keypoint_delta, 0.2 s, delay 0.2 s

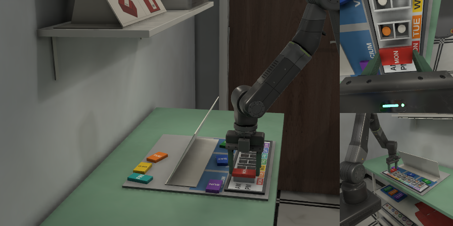R 211 599 1339, 0 100 0, 97 0 -25, 69. Base. Camera 645, -1 29 96, 100 3 0

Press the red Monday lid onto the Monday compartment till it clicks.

R500504500509499497491499502 B500500500
